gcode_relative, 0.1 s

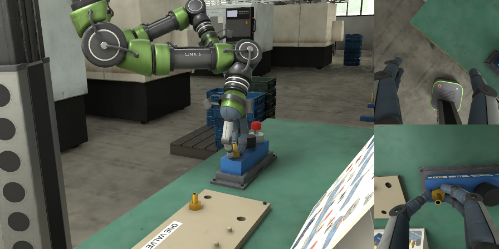R 490 -204 81, 0 -1 -100, 48 88 -1, 18, tips 0 -17 145, 12 16 146, -12 19 147. L 507 237 219, 37 7 -93, 8 -100 -4, 126, tips 0 75 145, 12 -74 147, -12 -74 147. Base. Camera 376 -1107 397, 0 97 -26, 100 -1 -3

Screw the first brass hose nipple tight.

T1 G91 G1 X0.0 Y0.0 Z0.0 A0.0 B0.0 C0.0 S2.6
T1 M100 (thumb) 0.0 -1.0 0.0
T1 M100 (index) 0.0 1.0 0.1
T1 M100 (middle) 0.0 1.2 0.1
